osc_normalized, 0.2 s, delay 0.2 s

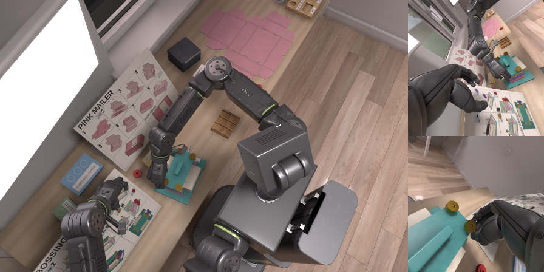R 371 88 112, -2 6 -100, -35 94 6, 8, tips 7 28 103, 19 55 106, 5 42 101, -9 36 47, -18 35 43. L 400 222 324, 0 0 -100, -38 92 0, 40, tips 12 -13 104, 20 -66 105, 6 -66 105, -8 -34 55, -18 -33 50. Base. Camera 123 236 1178, 19 -34 -92, -85 -53 2

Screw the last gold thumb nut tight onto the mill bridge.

[0.000, 0.000, 0.000, 0.000, 0.000, 0.000, 0.09, 0.023, -0.077, 0.006, 0.003, 0.035, -0.007, -0.001, 0.125, 0.015, -0.002, -0.005, 0.020, 0.003, -0.008, 0.020, 0.000, 0.000, 0.000, 0.000, 0.000, 0.000, 0.01, 0.000, 0.000, 0.000, 0.000, 0.000, 0.000, 0.000, 0.000, 0.000, 0.000, 0.000, 0.000, 0.000, 0.000, 0.000, 0.000, 0.000, 0.000]
